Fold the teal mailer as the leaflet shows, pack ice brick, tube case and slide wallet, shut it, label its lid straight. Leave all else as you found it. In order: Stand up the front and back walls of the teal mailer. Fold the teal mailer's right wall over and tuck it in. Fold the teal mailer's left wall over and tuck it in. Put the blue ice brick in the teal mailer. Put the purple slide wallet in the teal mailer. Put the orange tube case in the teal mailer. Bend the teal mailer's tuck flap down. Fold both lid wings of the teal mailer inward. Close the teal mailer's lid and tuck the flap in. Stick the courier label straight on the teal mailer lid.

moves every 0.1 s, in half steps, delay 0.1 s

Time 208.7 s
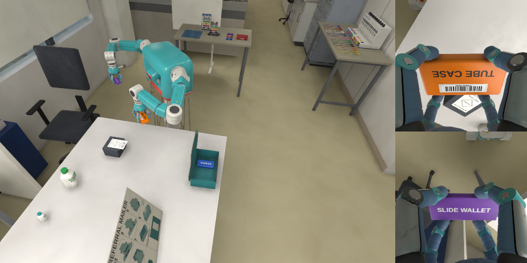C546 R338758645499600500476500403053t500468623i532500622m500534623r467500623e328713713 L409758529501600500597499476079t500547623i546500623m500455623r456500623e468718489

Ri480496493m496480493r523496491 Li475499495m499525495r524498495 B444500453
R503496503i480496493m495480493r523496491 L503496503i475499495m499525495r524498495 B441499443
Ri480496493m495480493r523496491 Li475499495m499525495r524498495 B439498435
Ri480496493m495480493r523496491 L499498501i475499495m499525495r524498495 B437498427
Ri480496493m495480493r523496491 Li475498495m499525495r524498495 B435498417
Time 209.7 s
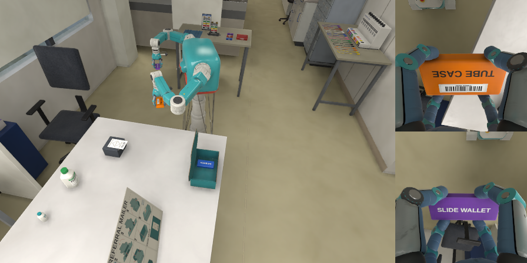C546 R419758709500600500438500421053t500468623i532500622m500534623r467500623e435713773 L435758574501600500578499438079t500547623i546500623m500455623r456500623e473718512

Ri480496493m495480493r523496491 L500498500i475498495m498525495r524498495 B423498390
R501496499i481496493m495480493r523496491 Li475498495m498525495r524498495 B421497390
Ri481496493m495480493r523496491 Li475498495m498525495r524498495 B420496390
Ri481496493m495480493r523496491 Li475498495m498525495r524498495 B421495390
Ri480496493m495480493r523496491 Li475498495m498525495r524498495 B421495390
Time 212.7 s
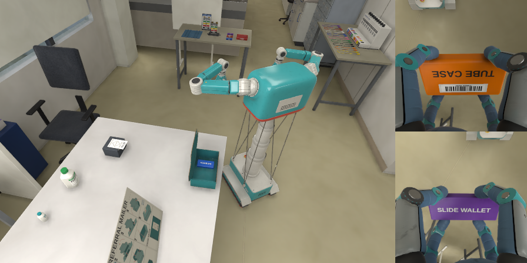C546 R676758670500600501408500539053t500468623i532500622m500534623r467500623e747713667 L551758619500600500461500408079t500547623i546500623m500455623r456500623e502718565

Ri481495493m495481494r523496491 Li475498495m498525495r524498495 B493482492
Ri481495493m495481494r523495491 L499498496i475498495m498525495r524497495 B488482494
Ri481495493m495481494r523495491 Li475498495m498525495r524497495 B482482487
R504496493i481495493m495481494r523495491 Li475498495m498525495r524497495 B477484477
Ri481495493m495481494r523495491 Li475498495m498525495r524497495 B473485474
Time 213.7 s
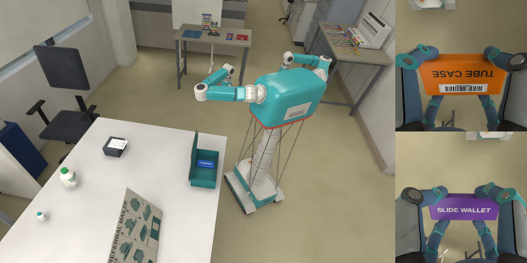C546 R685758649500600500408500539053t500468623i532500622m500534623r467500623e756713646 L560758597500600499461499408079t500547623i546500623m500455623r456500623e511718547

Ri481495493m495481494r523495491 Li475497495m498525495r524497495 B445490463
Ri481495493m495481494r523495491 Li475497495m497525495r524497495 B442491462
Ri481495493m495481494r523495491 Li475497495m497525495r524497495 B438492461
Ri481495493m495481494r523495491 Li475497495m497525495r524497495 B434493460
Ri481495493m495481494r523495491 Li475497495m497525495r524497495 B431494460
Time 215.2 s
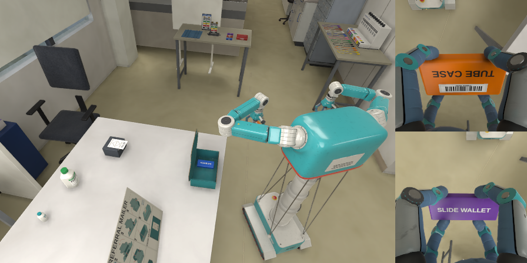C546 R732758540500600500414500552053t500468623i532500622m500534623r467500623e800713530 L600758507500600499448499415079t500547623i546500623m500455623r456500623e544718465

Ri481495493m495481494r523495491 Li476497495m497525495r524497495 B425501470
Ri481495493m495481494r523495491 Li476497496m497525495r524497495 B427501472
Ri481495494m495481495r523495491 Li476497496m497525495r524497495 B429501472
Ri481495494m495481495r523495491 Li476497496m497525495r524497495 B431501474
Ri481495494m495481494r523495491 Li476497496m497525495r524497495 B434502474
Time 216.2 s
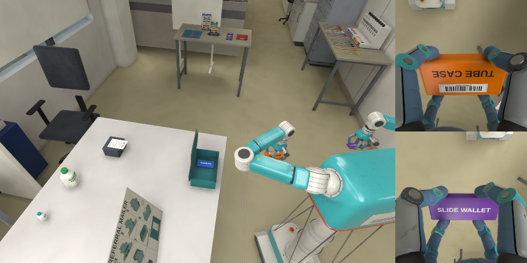C546 R754758465500600500420500559053t500468623i532500622m500534623r467500623e821713447 L620758445500600499440499420079t500547623i546500623m500455623r456500623e560718407

Ri481495494m495481494r523495491 Li476497496m497525495r524497495 B456501481
R497498503i481495494m495481494r523495491 L497498500i476497496m497525495r524497495 B461501483
Ri481495494m495481494r523495491 Li476497496m497525495r524497495 B465501483
R500498497i481495494m495481494r523495491 Li476497496m497525495r524497495 B470501484
Ri481495494m495481494r523495491 Li476497496m497525495r524497495 B475501485
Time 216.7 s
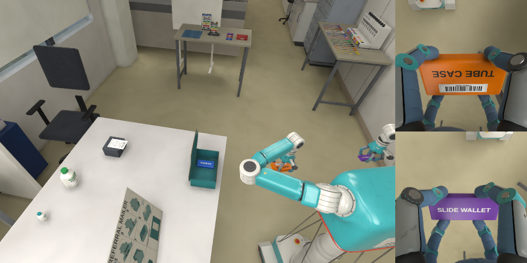C546 R759758442500600501421500562053t500468623i532500622m500534623r467500623e826713420 L624758425500600499438499422079t500547623i546500623m500455623r456500623e564718389

Ri481495494m495481494r523495491 Li476497496m497525495r524497495 B480501487
Ri481495494m495481494r523495491 Li476497496m497525495r524497495 B485500489
Ri481495494m495481494r523495491 Li476497496m497525495r524497495 B490500492
Ri481495494m495481494r523495491 Li476497496m497525495r524497495
Ri481495494m495481494r523495491 Li476497496m497525495r524497495 B501500499
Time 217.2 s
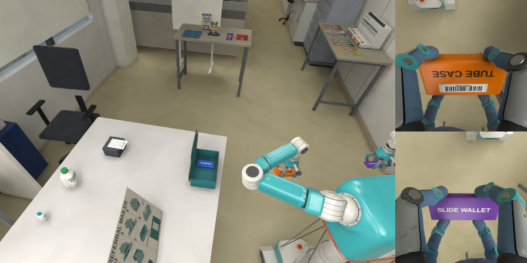C546 R762758432500600501423500564053t500468623i532500622m500534623r467500623e829713407 L627758418500600500436500423079t500547623i546500623m500455623r456500623e565718382

Ri481495494m495481494r523495491 Li476497496m497525495r524497495 B507499507
Ri481495494m495481494r523495491 Li476497496m497525495r524497495 B513499518
Ri481495494m495481494r523495491 Li476497496m497525495r524497495 B519500531
R497498503i481495494m495481494r523495491 Li476497496m497525495r524497495 B525501544
Ri481495494m495481494r523495491 Li476497496m497525495r524497495 B531502551
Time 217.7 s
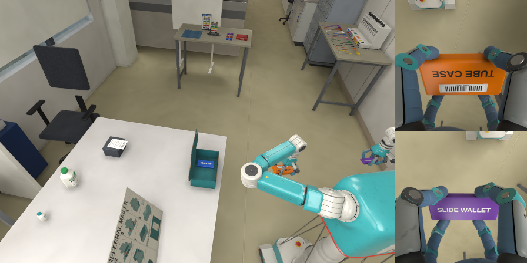C546 R758758440500600501420500561053t500468623i532500622m500534623r467500623e827713415 L623758422500600500439499421079t500547623i546500623m500455623r456500623e564718384

Ri481495494m495481494r523495491 Li476497496m497525495r524497495 B537503556
Ri481495494m495481494r523495491 L499498501500498500500i476497496m497525495r524497495 B542505562
Ri481495494m495481494r523495491 Li476497496m497525495r524497495 B546506566
Ri481494494m495481494r523495491 Li476497496m497525495r524497495 B550508566
R497498500i481494494m495481494r523495491 Li476497496m497525495r524497495 B554510563
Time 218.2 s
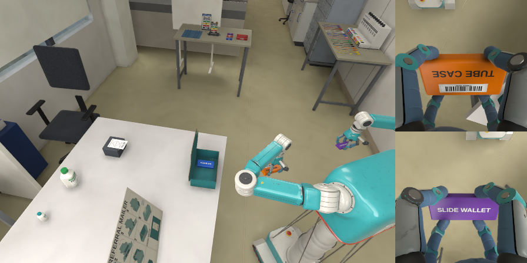C546 R731758472500600501409500541053t500468623i532500622m500534623r467500623e806713460 L604758423500600500459500409079t500547623i546500623m500455623r456500623e556718374

Ri481494494m495481494r523495491 Li476497496m497525495r524497495 B557511560
Ri481494494m495481494r523495491 Li476497496m497525495r524497495 B560512559
Ri481494494m495481494r523495491 Li476497496m497525495r524497495 B561514561
Ri481494494m495481494r523495491 Li476497496m497526495r524497495 B563516562
Ri481494494m495481494r523495491 L499498499i476497496m497526495r524497495 B564518562
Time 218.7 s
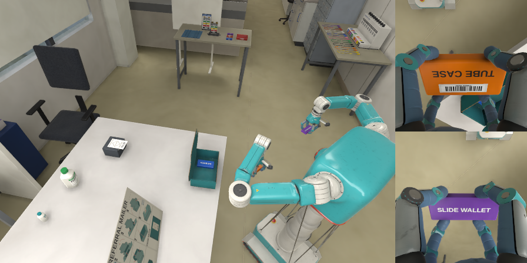C546 R685758506500600501401500512053t500468623i532500622m500534623r467500623e760713517 L579758422500600500488500401079t500547623i546500623m500455623r456500623e547718360

Ri481494494m495481494r523495491 Li476497496m497525495r524497495 B565519563
Ri481494494m495481494r523495491 L499498499i476497496m497525495r524497495 B564521563
Ri481494494m495481494r523495491 Li476497496m497525495r524497495 B562522560
Ri481494494m495481494r523495491 Li476497496m497525495r524497495 B560524556
Ri481494494m495481494r523495491 Li476497496m497525495r524497495 B558525552
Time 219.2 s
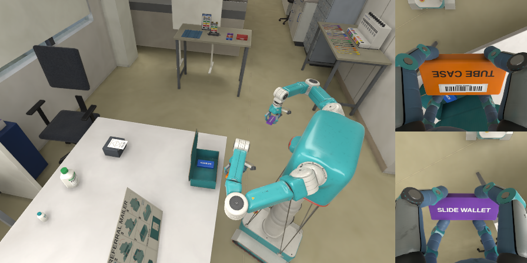C546 R629758528500600501402500482053t500468623i532500622m500534623r467500623e697713560 L552758415500600500519499402079t500547623i546500623m500455623r456500623e542718346

Ri481494494m495481494r523495491 Li476497496m497525495r524497495 B555527549
Ri481494494m495481494r523495491 Li476497496m497525495r524497495 B551528546
Ri481494494m495481494r523494491 Li476497496m497525495r524497495 B546530540
Ri481494494m495481494r523494491 Li476497496m497526495r524497495 B541531533
Ri481494494m495481494r523494491 Li476497496m497526495r524497495 B536533526
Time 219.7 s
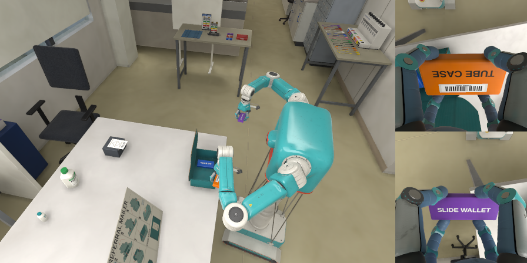C546 R579758533500600501409500458053t500468623i532500622m500534623r467500623e635713581 L533758405500600500542499409079t500547623i546500623m500455623r456500623e539718335

Ri482494494m495481494r523494491 Li476497496m497525495r524497495 B530534520
Ri482494494m495481494r523494491 Li476497496m497525495r524497495 B524535512
Ri482494494m495481494r523494491 L503496500i476497496m497525495r524497495 B518536504
R507496499i481494494m495481494r523494491 Li476497496m497526495r524497495 B512537497
Ri482494494m495482494r523494491 Lt500485498i476497496m497526495r525497495 B505538489
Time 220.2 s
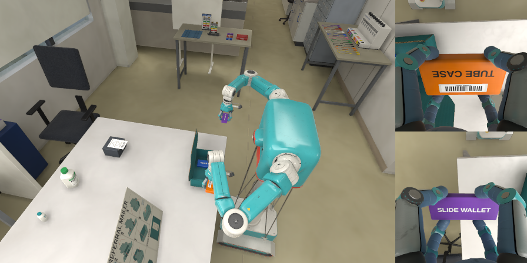C546 R551758531500600501416500446053t500468623i532500622m500534623r467500623e598713586 L522758398501600500554499416079t500547623i546500623m500455623r456500623e539718329

Ri482494494m495482494r523494491 Li476497496m497525495r525497495
Ri482494494m495482494r523494491 L506496500500502500500i476497496m497525495r525497495
Ri482494494m495482494r523494491 Li476497496m497526495r524497495
Ri482494494m495482494r523494491 Li476497496m497526495r524497495
Ri482494494m495482494r523494491 Li476497496m497525495r524497495
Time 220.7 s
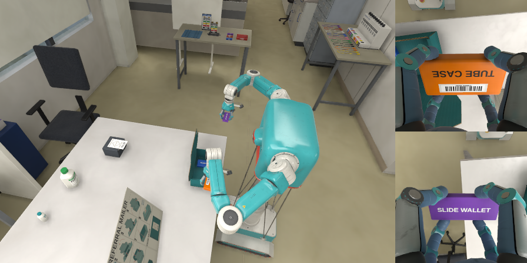C546 R555758533500600501414500450053t500468623i532500622m500534623r467500623e602713587 L520758402501600500550499413079t500547623i546500623m500455623r456500623e533718332

Ri482494494m495482494r523494491 Li476497496m497525495r525497495
Ri482494494m495482494r523494491 Li476497496m497525495r525497495
Ri482494494m495482494r523494491 Li476497496m497526495r525497495
Ri482494494m495482494r523494491 Li476497496m497526495r525497495
Ri482494494m495482494r523494491 Li476497496m497526495r525497495
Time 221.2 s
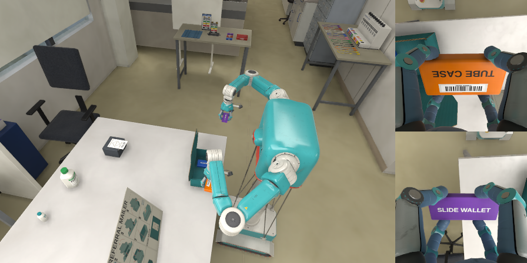C546 R553758532500600501414500448053t500468623i532500622m500534623r467500623e599713587 L521758400501600500551499414079t500547623i546500623m500455623r456500623e535718330

Ri482494494m495482494r523494491 Li476497496m497525495r525497495 B497500503
Ri482494494m495482494r523494491 Li476497496m497525495r525497495 B488500515
Ri482494494m495482494r523494491 Li477497496m497526495r525497495 B475500529
Ri482494494m495482494r523494491 L510494499i477497496m497526495r525497495 B470500536
R510494496i482494494m495482494r523494491 Li477497496m497526495r525496495 B476499546
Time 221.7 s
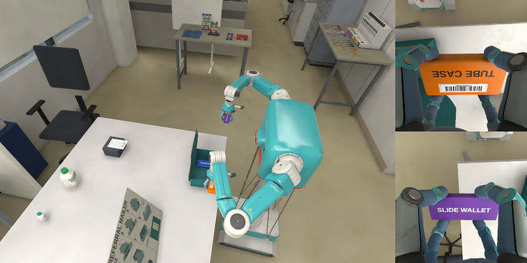C546 R557758529500600501416500446053t500468623i532500622m500534623r467500623e602713586 L528758397501600500553499415079t500547623i546500623m500455623r456500623e541718329

Ri482494494m495482494r523494491 Li476497496m497525495r525496495
R486502500i482494494m495482494r523494491 Li476497496m497525495r525496495
R491502506i482494494m495482494r523494491 Li477497496m496526495r525496495
Ri482494494m495482494r523494491 Li477497496m496526495r525496495
Ri482494494m495482494r523494491 Li477497496m496525495r525496495
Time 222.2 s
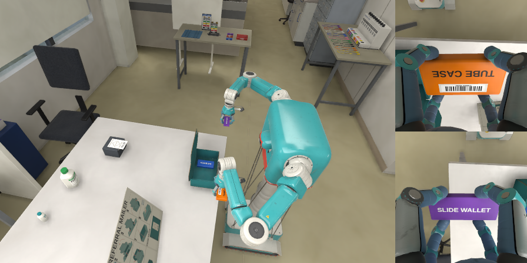C546 R555759523500600500419500441053t500468623i532500622m500534623r467500623e596713582 L535759389501600500559499419079t500547623i546500623m500455623r456500623e557718321

Ri482494494m495482494r523494491 Li477497496m496526495r525496495
Ri482494494m495482494r523494491 Li477497496m496526495r525496495
Ri482494494m495482494r523494491 L497498503i477497496m496526495r525496495
Ri482494494m495482494r523494491 Li477497496m496526495r525496495
Ri482494494m495482494r523494491 Li477497496m496525495r525496495
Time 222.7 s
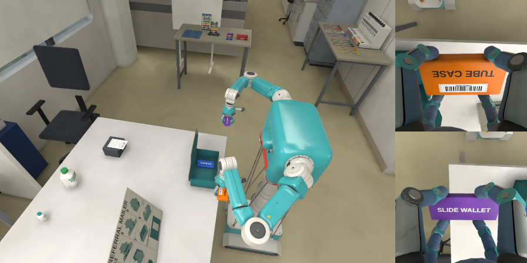C546 R556758523500600501419500441053t500468623i532500622m500534623r467500623e597713582 L536758389501600500559499419079t500547623i546500623m500455623r456500623e557718321

Ri482494494m495482494r523494491 L501498501500502500500i477497496m496525495r525496495 B500500500
Ri482494494m495482494r523494491 L496502510500508500500i477497496m496526495r525496495
Ri482494494m495482494r523494491 L494506520500518500500i477497496m496526495r525496495e484492515
Ri482494494m495482494r523494491 L490510530500528500500i477497496m496526495r525496495e477490523
Ri482494494m495482494r523494491 L486512537500534500500i477497496m496526495r525496495e473504532
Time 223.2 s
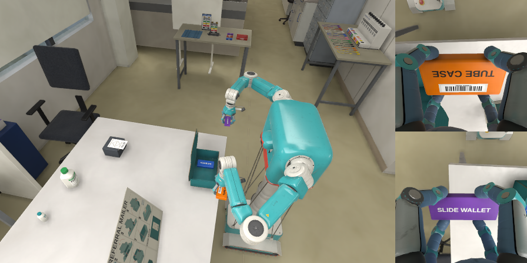C546 R556758523500600501419500441053t500468623i532500622m500534623r467500623e597713582 L535760392501600499551499414079t500547623i546500623m500455623r456500623e555717322

Ri482494494m495482494r523494491 L483516542500536500500i477497496m496525495r525496495e472514537
Ri482494494m495482494r523494491 L483516542501538501500i477497496m496525495r525496495
Ri482494494m495482494r523494491 L483514542501538501500i477497496m496526495r525496495
Ri482494494m495482494r523494491 L486516542500538500500i477497496m496526495r525496495
Ri482494494m495482494r523494491 L486516542500540500500i477497496m496526495r525496495
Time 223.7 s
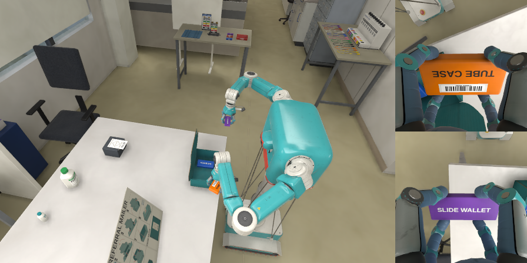C546 R556758523500600501419500441053t500468623i532500622m500534623r467500623e597713582 L530765403501600500519500402079t500547623i546500623m500455623r456500623e548720332

Ri482494494m494482494r523494491 L484516544501540501500i477497496m496525495r525496495
Ri482494494m494482494r523494491 L484516544501538501500i477496496m496525495r525496495
Ri482494494m494482494r523494491 L484514541500538500500i477496496m496526495r525496495
Ri482494494m494482494r523494491 L484514541500538500500i477496496m496526495r525496495
Ri482494494m494482494r523494491 L483516542500538500500i477496496m496526495r525496495
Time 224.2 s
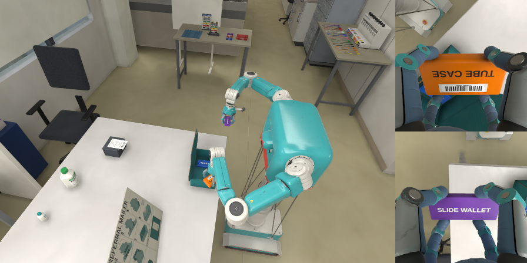C546 R556758523500600501419500441053t500468623i532500622m500534623r467500623e597713582 L526769413501600500486500401079t500547623i546500623m500455623r456500623e543723343

Ri482494494m494482494r523494491 L484516544501538501500i477496496m496525495r525496495
Ri482494494m494482494r523494491 L486516542501538501500i477496496m496525495r525496495
Ri482493494m494482494r523494491 L484514541500538500500i477496496m496526495r525496495
Ri482493494m494482494r523494491 L483514542500540500500i477496496m496526495r525496495
Ri482493494m494482494r523494491 L484516544501540501500i477496496m496526495r525496495
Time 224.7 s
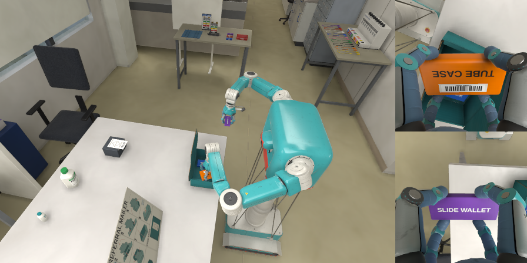C546 R556758523500600501419500441053t500468623i532500622m500534623r467500623e597713582 L521775426501600500449500414079t500547623i546500623m500455623r456500623e539724354

Ri482493494m494482494r523494491 L486516542501538501500i477496496m496525495r525496495
Ri482493494m494482494r523494491 L484514541500536500500i477496496m496525495r525496495
Ri482493494m494482494r523494491 L486514537500534500500i477496496m496526495r525496495
Ri482493494m494482494r523494491 L490510530501526501500i477496496m496526495r525496495
Ri482493494m494482494r523494491 L493504521501518501500i477496496m496526495r525496495
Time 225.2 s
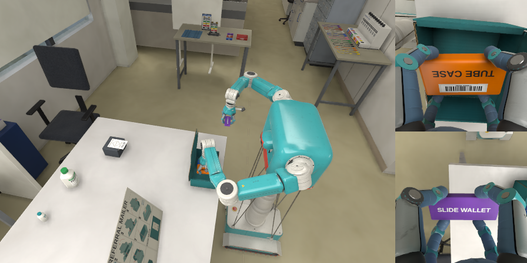C546 R556758523500600501419500441053t500468623i532500622m500534623r467500623e597713582 L517780437501600500423501436079t500547623i546500623m500455623r456500623e537725366

Ri482493494m494482494r523494491 L497500508i477496496m496525495r525496495
Ri482493494m494482494r523494491 Li477496496m496525495r525496495
Ri482493494m494482494r523494491 Li477496496m496526495r525496495
Ri482493494m494482494r523494491 Li477496496m496526495r525496495
Ri482493494m494482494r523494491 Li477496496m496526495r525496495
Ri482493494m494482494r523494491 Li477496496m496526495r525496495
Ri482493494m494482494r523493491 L500506500500502500500i477496496m496526495r525496495
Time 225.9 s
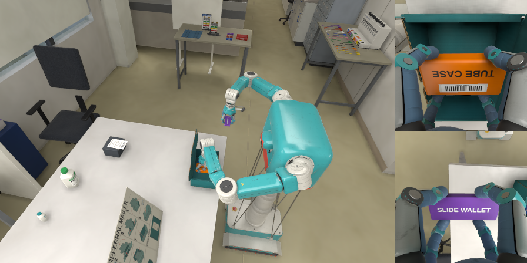C546 R556758523500600501419500441053t500468623i532500622m500534623r467500623e597713582 L516781439501600500420501440079t500547623i546500623m500455623r456500623e537725369

Ri482493494m494483494r523493491 L497520500i477496496m496525495r525496495
Ri482493494m494483494r523493491 L497540500i477496496m496525495r525496495
Ri482493494m494483494r523493491 L497556500i477496496m496526495r525496495
Ri482493494m494483494r523493491 L500566500i477496496m496526495r525496495
Ri482493494m494483495r523493491 L503568500i477496496m496526495r525496495
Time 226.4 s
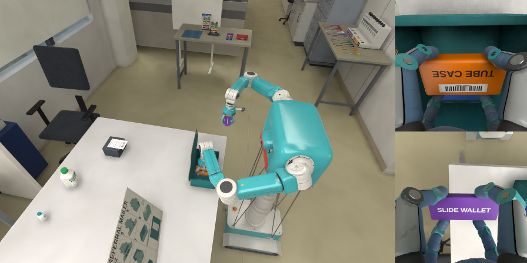C546 R556758523500600501419500441053t500468623i532500622m500534622r467500623e597713582 L515789439501600500419501441079t500547623i546500623m500455623r456500623e538729370

Ri482493494m494483495r523493491 L503558500i477496496m496525495r525496495
Ri482493494m494483495r523493491 L503544500i477496496m496525495r525496495
Ri482493494m494483495r523493491 L501528499i477496496m496526495r525496495
Ri482493494m494483495r523493491 L500516500i477496496m496526495r525496495
Ri482493494m494483495r523493491 L500506500i477496496m496526495r525496495
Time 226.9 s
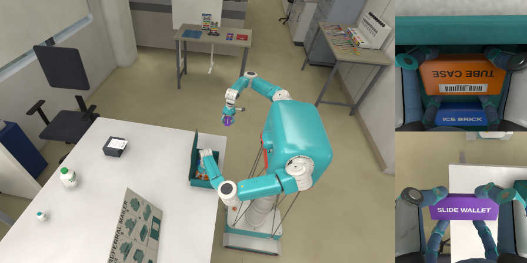C546 R556758523500600501419500441053t500468623i532500622m500534622r467500623e597713582 L515804439501600500419501441079t500547623i546500623m500455623r456500623e540737371

Ri482493494m494483495r523493491 Li477496496m496526495r525496495
Ri482493494m494483495r523493491 Li477496496m496526495r525496495
Ri482493494m494483495r523493491 Li477496496m496526495r525496495
Ri482493494m494483495r523493491 L503500500t500487498i479497497m497523496r523497496
R496500493500494500500i482493494m494483495r523493491 Lt500494499i490498499m498511499r510498499
R492504483500488500500i482493494m494483495r523493491 Lt500501500i501500500m500499500r499500500
R482508470500478500500i482493494m494483495r523493491 Lt500502500i502500500m500498500r498500500
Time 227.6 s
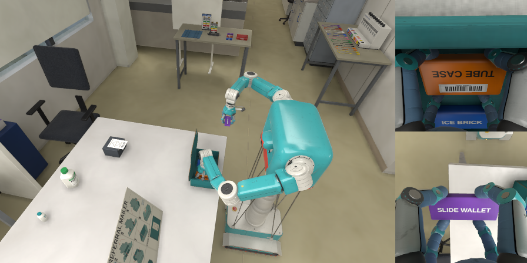C546 R556759522500600501420500439053t500468623i532500622m500534622r467500623e596714581 L515805439500600500419500441080t500548623i547500623m500455623r455500623e541737372

R475512460500468500500i482493494m494483495r523493491 Lt500503500i502500500m500497500r497500500
R472516452501464501500i482493494m494483495r523493491 Lt500503500i503500500m500497500r497500500
R471518450501462501500i482493494m494483495r523493491 L501498499t500504500i504500500m500495500r494500500
R469516449500462500500i482493494m494483495r523493491 L503488500i504500500m500495500
R472516449500462500500i482493494m494483495r523493491 L503474500t500501500i502500500m500497500r497500500
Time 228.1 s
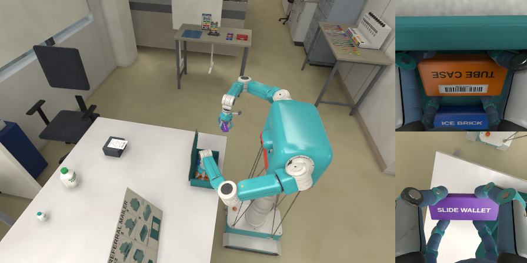C546 R549763512500600501441500420053t500468623i532500622m500534622r467500623e585719573 L515805439501600500419501441088t500552623i551500623m500450623r451500623e541737372

R472516449499460501500i482493494m494483495r523493491 L500452500t500499500m500499500
R471516448499460501500i482493494m494483495r523493491 L500434500
R469516449500462500500i482493494m494483495r523493491 L503422497500498500500
R469516449501462501500i482493494m494483495r523493491 L506418494500496500500
R472516449501462501500i482493494m494483495r523493491 L507426487500488500500e489460480
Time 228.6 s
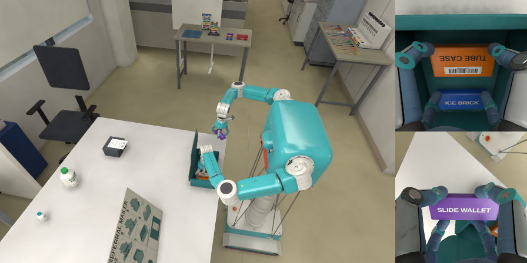C546 R540768498500600501473501404053t500468623i532500622m500534622r467500623e574722561 L515792439501600500419501441091t500552623i553500623m500448623r448500623e538731370

R472518449500462500500i482493494m494483495r523493491 L511442477500480500500e493470476
R471516450499462501500i482493494m494483495r523493491 L516460468499472499500
R469516449499460501500i482493494m494483495r523493491 L519472462500466500500
R471516448500460500500i482493494m494483495r523493491 L520478458500462500500
R472516449500462500500i482493494m494483495r523493491 L520478458500462500500
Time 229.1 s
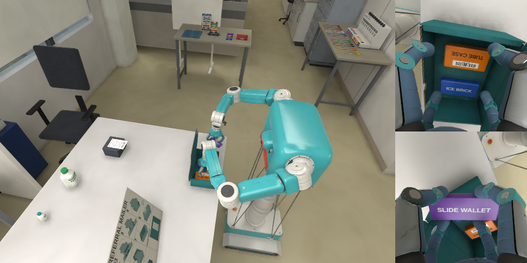C546 R532773484500600501509501400053t500468623i532500622m500534622r467500623e565724548 L518778432500600500433500425091t500552623i553500623m500448623r448500623e537725362

R471516450501462501500i482493494m494483495r523493491 L521478459500464500500
R471516450500462503500i482493494m494483495r523493491 L521478459500464500500
R472516449499462501500i482493494m494483495r523493491 L520480458499462499500
R472516452500464500500i482493494m494483495r523493491 L520478458499462499500
R476512459500468500500i482493494m494483495r523493491 L520478460500462500500
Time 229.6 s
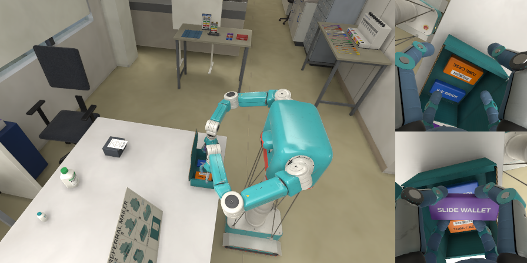C546 R523779471499600501544501410053t500468623i532500622m500534622r467500623e560724533 L523773421500600500463500407091t500552623i553500623m500448623r448500623e540724350

R485508470499476501500i482493494m494483495r523493491 L521478459500464500500
R492502483500486503500i482493494m494483495r523493491 L521478459500464500500
Ri482493494m494483495r523493491 L520478460500462500500
R501498499500500500500i482493494m494483495r523493491 L519480459500462500500
Ri482493494m494483495r523493491 L520478458500464500500
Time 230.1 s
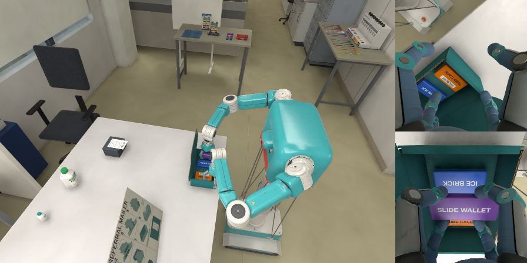C546 R519781464499600501560502420053t500468623i532500622m500534622r467500623e558724525 L528768410500600500497500400091t500552623i553500623m500448623r448500623e544722339

Ri482493494m494483495r523493491 L521478459499464499500
Ri482493494m494483495r523493491 L521480459499462499500
Ri482493494m494484495r523493491 L520478460500462500500
Ri482493494m494484495r523493491 L519478459500464500500
Ri482493494m494484495r523493491 L519478459500464500500
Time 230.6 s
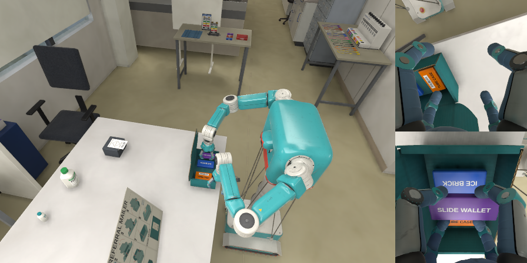C546 R519781464499600501560501420053t500468623i532500622m500534622r467500623e558724525 L533763399500600500532500405091t500552623i553500623m500448623r448500623e550719329

Ri482493494m494484495r523493491 L520480460500464500500
Ri482493494m494484495r523493491 L519484468500470500500
Ri482493494m494484495r523493491 L513486476500480500500
Ri482493494m494484495r523493491 L507492487500488500500
Ri482493494m494484495r523493491
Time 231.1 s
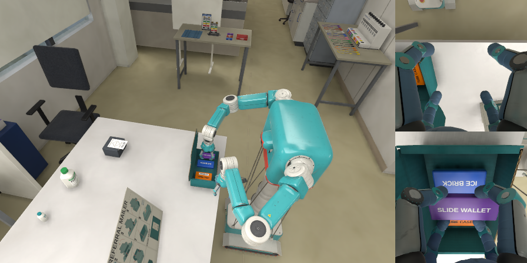C546 R519781464499600501560501420053t500468623i532500622m500534622r467500623e558724525 L537758389500600500557500418091t500552623i553500623m500448623r448500623e557715320

Ri482493494m494484495r523493491 L501496499
Ri482493494m494484495r523493491
Ri482493494m494484495r523493491
Ri482493494m494484495r523493491
R500500500i482493494m494484495r523493491
R496510501i482493494m494484495r523493491
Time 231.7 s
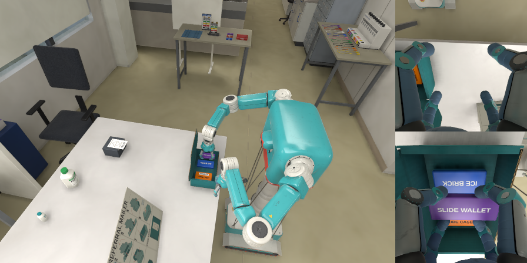C546 R519781464499600501560501420053t500468623i532500622m500534622r467500623e558724525 L537758389500600500559500419091t500552623i553500623m500448623r448500623e557714320

R496524501i482493494m494484495r523493491
R496540501i482493494m494484495r523493491
R497554500i482493494m494484495r523493491
R500560500i482493494m494484496r523493491
R503554500i482493494m494484496r523493491
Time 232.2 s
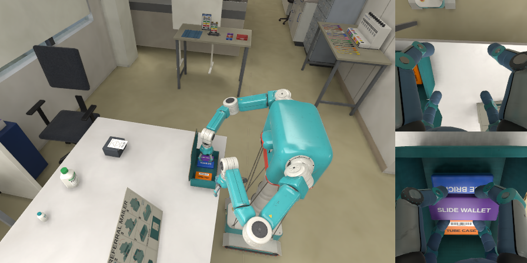C546 R518790464499600501560501420053t500468623i532500622m500534622r467500623e559728523 L537758389500600500559500419091t500552623i553500623m500448623r448500623e557714320

R501542501i482492494m494484495r523493491
R500530500i482493494m494484495r523493491
R501518499i482493494m494484495r523493491
R503508500i482492494m494484495r523493491
R501504501i482492494m494484495r523493491
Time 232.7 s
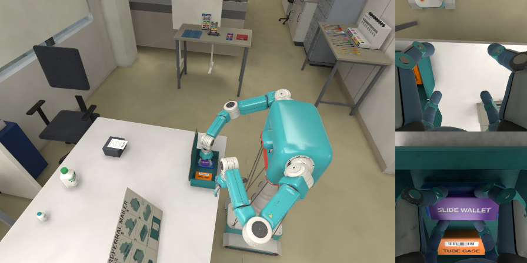C546 R518801464499600501560501420053t500468623i532500622m500534622r467500623e561734521 L537758389500600500559500419091t500552623i553500623m500448623r448500623e557714320

Ri482492494m494484495r523493491
Ri482492494m494484496r523493491
Ri482492494m494484496r523493491
Ri482492494m494484496r523493491 L499500501500502500500t500494500i494500500m500506500r506500500
Ri483492494m494484496r523493491 L496502507500508500500t500488500i488500500m500512500r512500500
Ri483492494m494484496r523493491 L493506513503518500500i488500500m500512500r512500500
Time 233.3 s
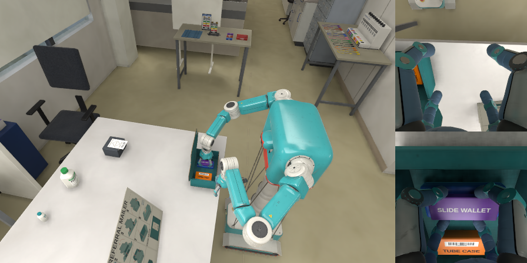C546 R518801464499600501560501420053t500468623i532500622m500534622r467500622e561734521 L537758389500600500558500419086t500549623i550500623m500450623r450500623e557715320

Ri483492494m494484496r523493491 L490512518504528501500t500493500i488500500m500512500r512500500
Ri482492494m494484496r523493491 L487516524504534504500t500491500i488500500m500512500r512500500
R501502501i482492494m494484496r523493491 L484518527504536504500t500489500i488500500m500512500r512500500
R501496501i483492494m494484496r523493491 L484516527506538503500t500489500i489500500m500511500r507500500
R501482501i483492494m494484496r523493491 L484516527506540503500t500495500i495500500m500506500r506500500
